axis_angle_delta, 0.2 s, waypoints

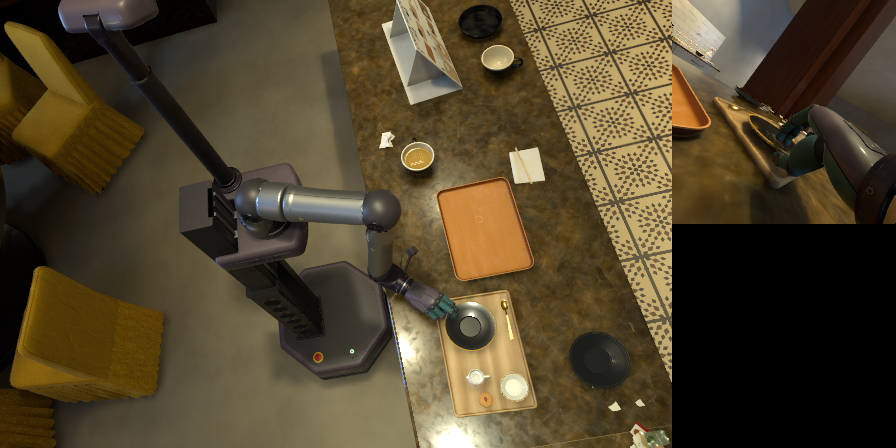R 503 -297 31, 51 -50 -70, 50 -48 72, 18, tips 15 30 124, 23 63 125, 6 63 125, -10 40 66, -22 39 60. Base. Camera 440 -692 1532, -14 44 -89, 97 -13 -21

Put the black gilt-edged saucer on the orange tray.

position: 0.0 0.0 0.0; gripper: 1.6; thumb: 0.0 0.2 0.0; index: 0.0 -0.2 0.0; middle: 0.0 -0.2 0.0; ring: 0.0 0.0 -0.1; little: 0.1 0.0 -0.1
base: 0.0 0.0 0.0
